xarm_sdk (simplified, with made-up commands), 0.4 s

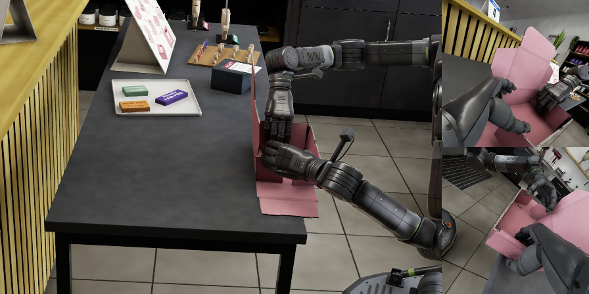R 477 156 827, 0 0 -100, -33 94 0, 38, tips 16 24 124, 22 77 125, 4 77 125, -13 75 121, -27 73 109. L 416 346 885, 30 -87 -38, -95 -22 -24, 83, tips 18 1 125, 21 -97 125, 4 -97 125, -10 -100 121, -28 -97 106. Base. Camera 121 1846 1614, 27 -86 -43, -94 -33 7
right.set_servo_cartesian([477.4, 156.4, 827.2, -179.8, -0.3, -160.9])
right.set_gripper_position(334)
right.move_thumb(15.6, 24.4, 123.9)
right.move_index(21.6, 77.1, 125.4)
right.move_middle(3.6, 77.1, 124.8)
right.move_ring(-12.8, 74.5, 121.1)
right.move_little(-26.9, 73.4, 108.8)
left.set_servo_cartesian([416.2, 345.9, 884.7, -147.4, -63.1, -106.8])
left.set_gripper_position(738)
left.move_thumb(18.0, 1.2, 125.1)
left.move_index(21.3, -97.0, 125.5)
left.move_middle(4.1, -97.3, 125.4)
left.move_ring(-9.9, -99.7, 121.3)
left.move_little(-27.8, -97.2, 106.0)
base.move(0.0, 0.0, 0.0)

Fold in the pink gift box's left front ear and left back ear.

right.set_servo_cartesian([475.9, 161.7, 826.3, -179.7, -0.4, -161.0])
right.set_gripper_position(353)
right.move_thumb(14.7, 20.6, 123.9)
right.move_index(20.9, 74.8, 125.6)
right.move_middle(4.3, 74.9, 125.6)
right.move_ring(-12.8, 73.3, 121.1)
right.move_little(-27.0, 74.4, 108.7)
left.set_servo_cartesian([416.5, 345.6, 880.9, -148.2, -63.3, -106.1])
left.set_gripper_position(749)
left.move_thumb(15.3, 2.4, 124.7)
left.move_index(21.3, -96.6, 125.5)
left.move_middle(4.0, -97.0, 125.4)
left.move_ring(-12.1, -98.7, 121.7)
left.move_little(-28.0, -98.4, 105.8)
